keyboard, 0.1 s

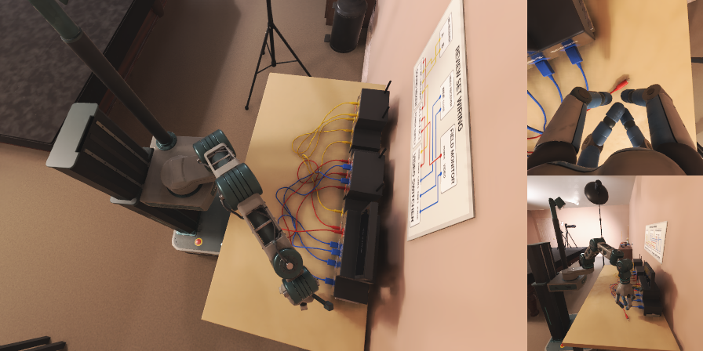R 22 984 -11, 1 100 -3, -98 0 -20, 21, tips 0 -20 157, 26 0 158, 0 20 158, 8 0 143. Base. Camera 1064, -9 92 38, 100 10 0

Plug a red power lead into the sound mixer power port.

> f5 s2 i1 e1
